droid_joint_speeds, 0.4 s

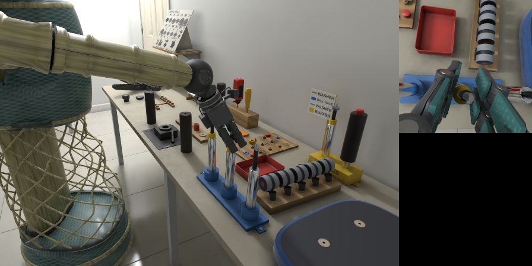R joints 117 65 51 104 88 46 20, 812 -414 203, 47 16 -87, 33 -95 0, 24. Torso joints 600. Base. Camera 755 -1142 561, -6 91 -42, 100 6 0

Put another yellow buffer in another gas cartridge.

[0.00, 0.00, 0.00, 0.00, 0.00, 0.00, 0.00, 0.65, 0.000, 0.000, 0.000, 0.000]
